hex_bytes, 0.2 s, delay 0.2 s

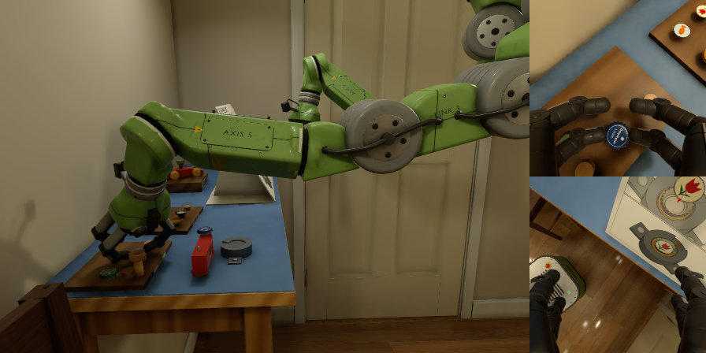R 86 169 994, -25 95 -16, -60 -2 80, 126, tips 18 -74 147, 18 74 147, -18 74 147, -18 -74 147. L -250 260 585, -38 84 39, 71 0 70, 18, tips 18 18 129, 18 -15 129, -18 -20 130, -18 20 130. Base. Camera 288, -1 23 97, 100 3 0

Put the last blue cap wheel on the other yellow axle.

8008008008008008000008008008008008008008008008008008008006E38A3693863804773E3A8007F380080080C80080080E7FD8007F27FC800800800
